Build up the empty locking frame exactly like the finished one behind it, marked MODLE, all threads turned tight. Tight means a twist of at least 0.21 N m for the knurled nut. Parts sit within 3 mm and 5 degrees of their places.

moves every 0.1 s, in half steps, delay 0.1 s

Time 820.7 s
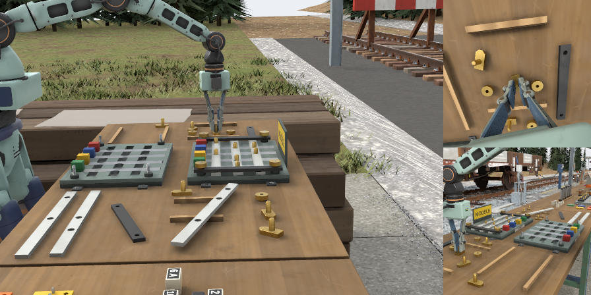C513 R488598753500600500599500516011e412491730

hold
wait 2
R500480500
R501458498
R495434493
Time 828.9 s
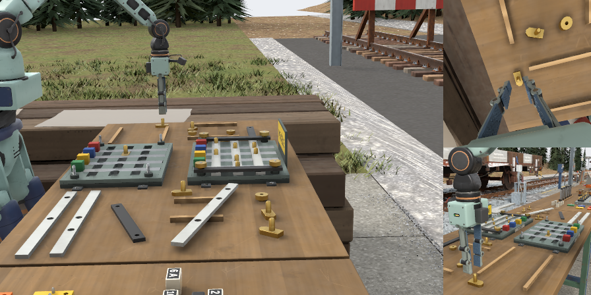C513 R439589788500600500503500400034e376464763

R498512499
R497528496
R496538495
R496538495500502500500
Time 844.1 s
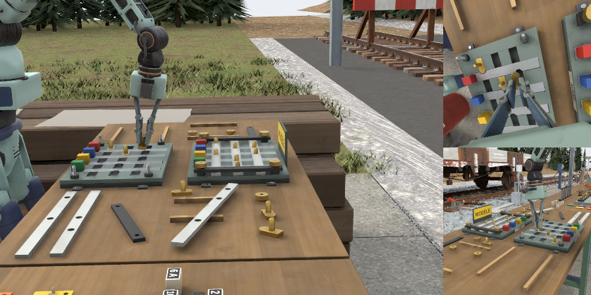C513 R438588670485598510599515502011e394455683

R508504502
R504508502
R500510500501500498500
R500510500
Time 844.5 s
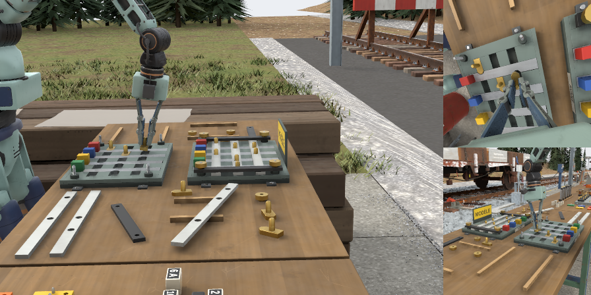C513 R440590670485598510599515503011e395456683

R500510500
R500508500
R501506498
R502504496
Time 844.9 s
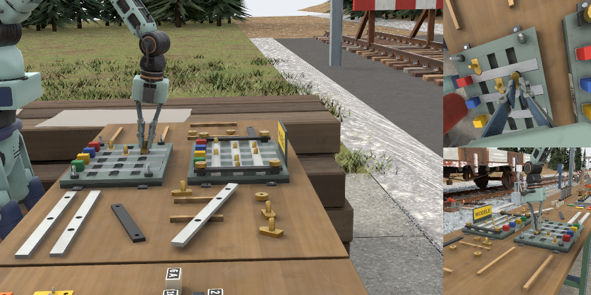C513 R440592670485598510599514503011e396457682

R505504496498500499500
R501504498496500495500
R497504501492500489500
R496504503491500484500
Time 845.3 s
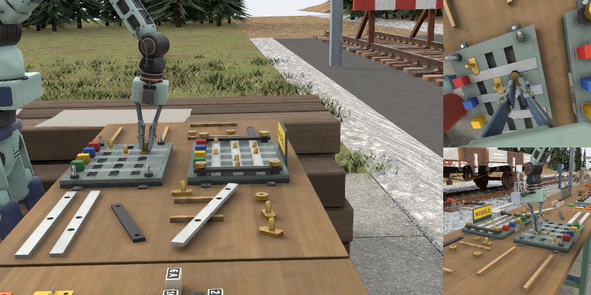C513 R440593669488599508599512502011e396458682

R496506503490500485500
R496508503491500486500
R496508503492500489500
hold
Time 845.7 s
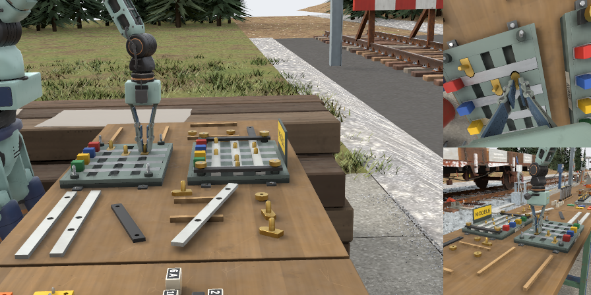C513 R439595670500600501600500502011e393453686

R499500502
hold
hold
R499500502500500500512
hold
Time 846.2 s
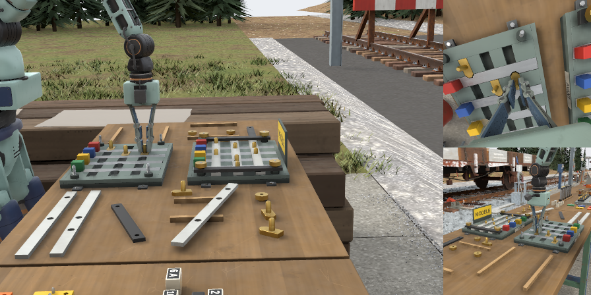C513 R439595670501600500600499502011e393452687

hold
hold
R500496500
R500480500
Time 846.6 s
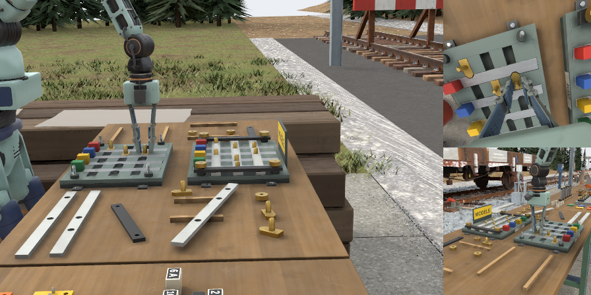C513 R439595670501600500600499502023e393452687

R503462504500500500511e481480515
R514450517e480476524
R530452537e488482530
R553468562e508498541
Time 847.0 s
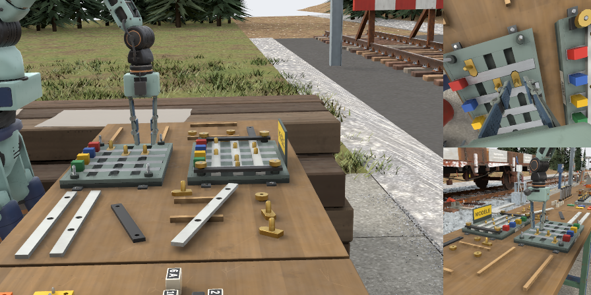C513 R440588672501600500600499502034e389449689

R569484583500502500500e523516551
R575496593
R579500595500504500500
R577500594
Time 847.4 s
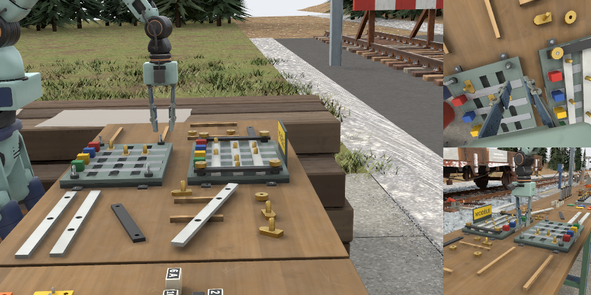C513 R453583688500600500600500501034e393451699

R575502593500502500500
R573502592
R568506584501502498500
R558514570501502498500
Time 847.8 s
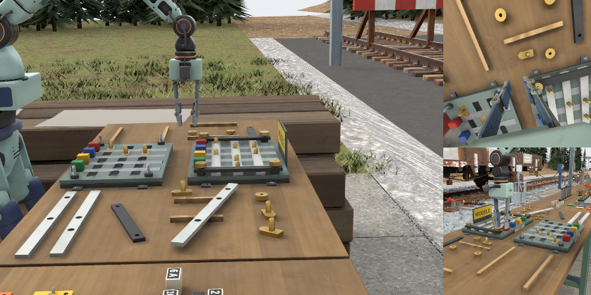C513 R469583708499600500600501499034e401460710

R544520553
R525522529
R512520516
hold
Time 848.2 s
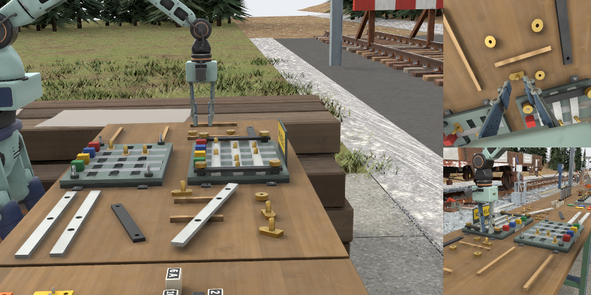C513 R479587720499600500600501498034e406469716

hold
hold
hold
R500514500
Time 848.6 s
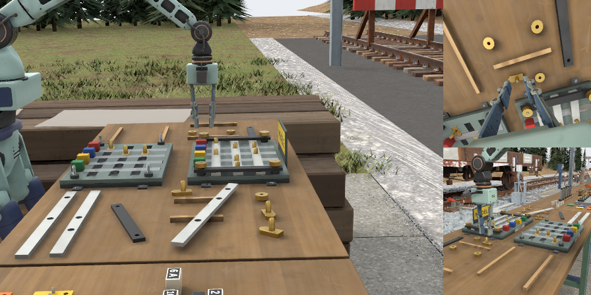C513 R479588721500600500600500498034e407470716

R498528499
R499538497
R499538497
R500528500
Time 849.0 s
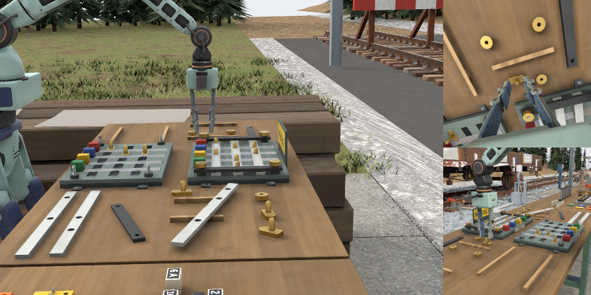C513 R479593720500600500600500498034e408473716

R500518500
R500508500498502499500
hold
R500500500500500500500
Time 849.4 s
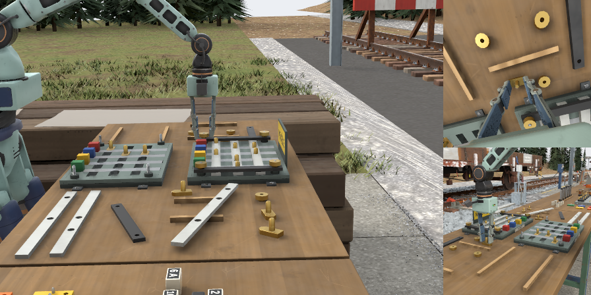C513 R479598720500600500600500497034e409475716

R500500500500500500466
R500500500500500500500
hold
hold
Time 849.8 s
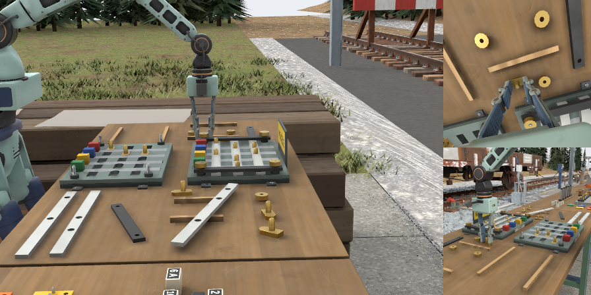C513 R479598720500600500600500497024e409475716

hold
hold
hold
hold
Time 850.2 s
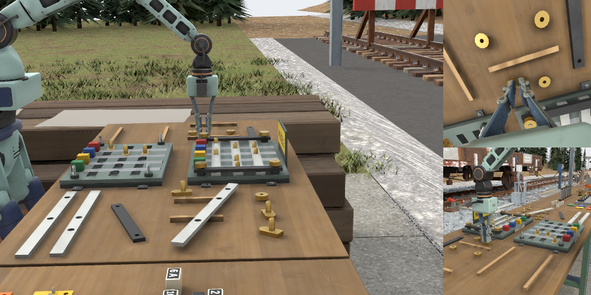C513 R479598720500600500600500497011e409475716

R500480500
R500458500e489476503
R500436500e482464504
R497432501e478462502
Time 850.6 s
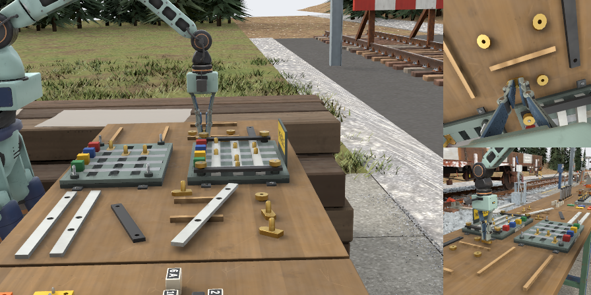C513 R479593720500600500600500497011e408473716

R500442500e484472500
R500462500
R502482501
hold
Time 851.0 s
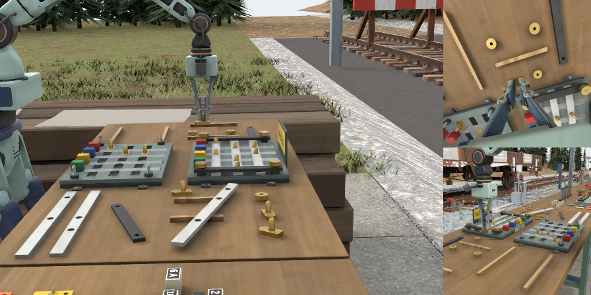C513 R479582720500600500600500497011e404466716

hold
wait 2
B500499500
B501496500
B502493500
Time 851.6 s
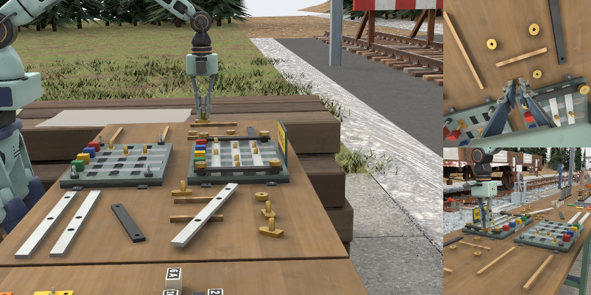C513 R479581720500600499600500497011e404466716

B502491500
B503488500
B503486500
B504483500
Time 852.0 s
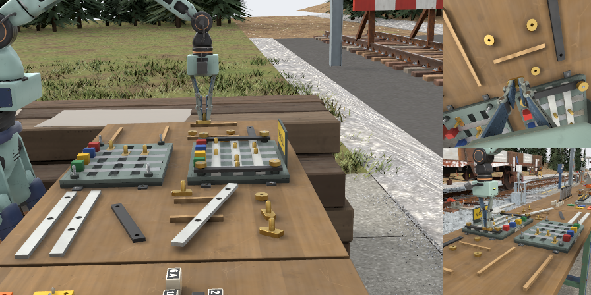C513 R480581717500600499600500497011e405466713

B504481500
B505478500
B506476501
B506474501
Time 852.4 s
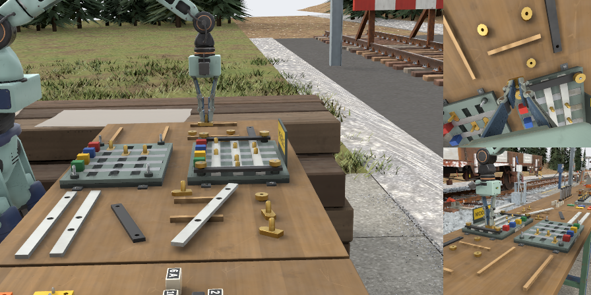C513 R482581708500600499600500497011e407466704

B506472500
B507470500
B507469500
B508467500
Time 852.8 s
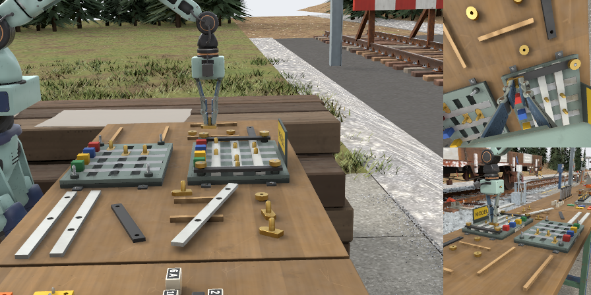C513 R485581697500600499600500497011e410466693

B508465500
B508465500
B508463501
B509462501
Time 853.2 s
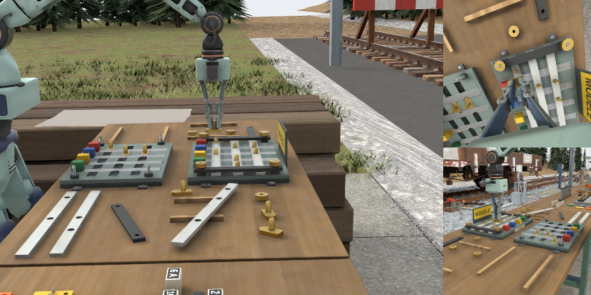C513 R489581682500600499600500497011e414466678

B509461500
B509461500
B509460500
B509460500
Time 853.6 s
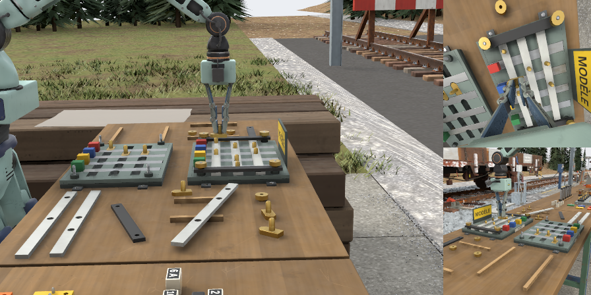C513 R493581666500600499600500497011e418466661

B509460500
B510460501
B510461501
B509460500
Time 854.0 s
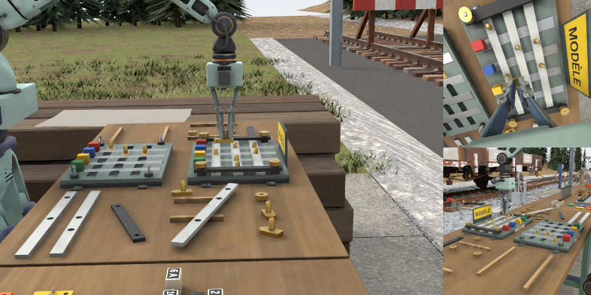C513 R497581648500600500600500498011e422466644

B508461500
B508463500
B509463500
B509464500
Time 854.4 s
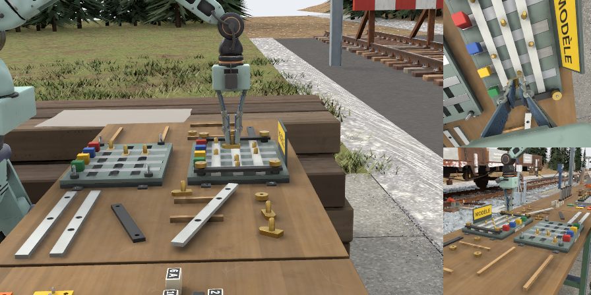C513 R502581631500600500600500498011e427466627

B508465501
B507467501
B507469500
B507471500
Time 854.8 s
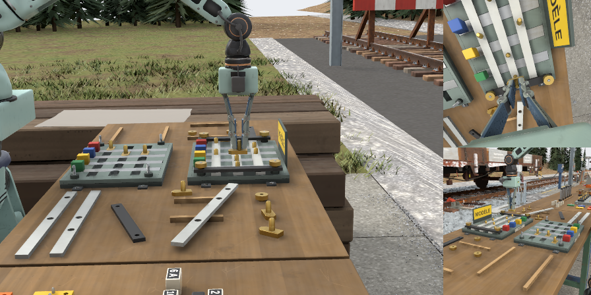C513 R505581617500600500600500498011e430466612

B507472500
B506474500
B505476500
B505479500
